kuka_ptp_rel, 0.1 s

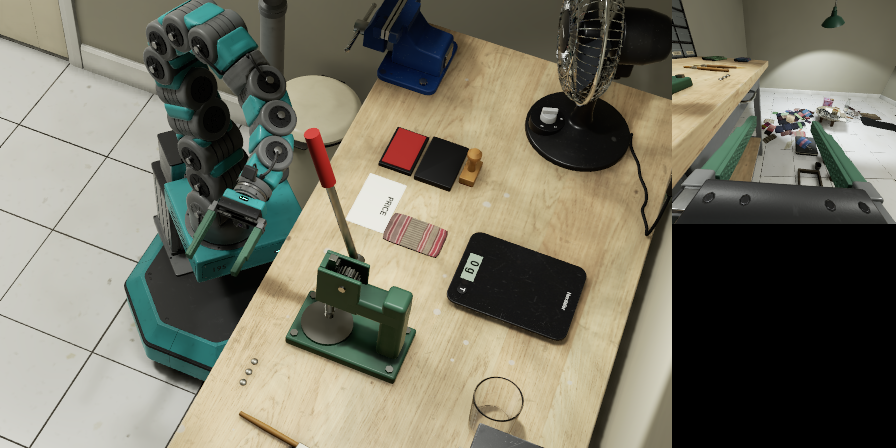R joints -26 -9 -1 36 -87 23 -65, 437 -142 867, 68 -71 -17, -73 -69 -3, 80. Torso joints 193. Camera 1593 -474 2512, -55 27 -79, 38 92 5

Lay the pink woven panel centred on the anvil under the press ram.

PTP_REL {A1 4.70, A2 -0.13, A3 -0.46, A4 -0.26, A5 -3.59, A6 -2.58, A7 0.34}
